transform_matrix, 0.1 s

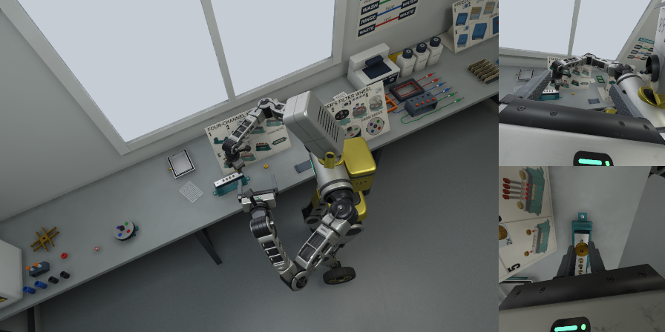R 447 -249 129, 0 0 -100, -50 87 0, 23. L 345 98 559, -5 -97 -25, -100 5 3, 110. Base. Camera 307 735 1629, 4 -55 -83, -98 15 -15
right matrix: -0.866 -0.500 -0.002 0.447 -0.500 0.866 -0.002 -0.249 0.003 -0.001 -1.000 0.129; gripper: 0.023
left matrix: 0.016 -0.999 -0.051 0.345 -0.250 0.046 -0.967 0.098 0.968 0.028 -0.249 0.559; gripper: 0.110
base: 0.000 0.000 0.000

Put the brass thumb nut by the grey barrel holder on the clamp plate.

right matrix: -0.866 -0.500 -0.002 0.447 -0.500 0.866 -0.002 -0.250 0.003 0.000 -1.000 0.113; gripper: 0.000
